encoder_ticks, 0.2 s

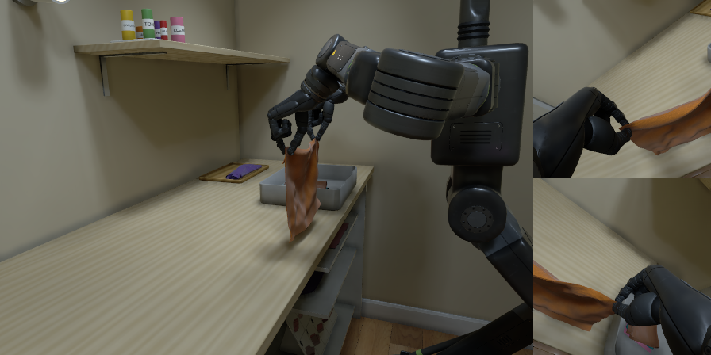R joints 104 17 -88 128 62 -99 110, 364 19 1045, 7 7 -99, 100 -1 7, 0, tips 18 44 124, 19 58 125, 6 45 63, -11 43 56, -22 42 51. L joints 88 79 -71 143 66 -79 67, 367 254 1046, 7 -7 -99, -100 0 -7, 0, tips 17 -39 123, 18 -54 124, 7 -45 63, -10 -43 56, -22 -42 51. Torso joints 295. Base. Camera 77 1053 1191, 38 -89 -24, -92 -39 -2
3229,2242,1048,3503,2755,922,3301,0,18,44,124,19,58,125,6,45,63,-11,43,56,-22,42,51,3053,2946,1244,3670,2803,1155,2805,0,17,-39,123,18,-54,124,7,-45,63,-10,-43,56,-22,-42,51,295,0,0,2048

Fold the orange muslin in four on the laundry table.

3224,2246,1024,3500,2737,941,3303,0,17,63,116,20,39,117,6,45,63,-10,43,56,-22,41,51,3033,2942,1231,3665,2773,1170,2810,0,17,-53,117,19,-41,118,7,-44,63,-10,-42,56,-21,-41,51,294,0,0,2048
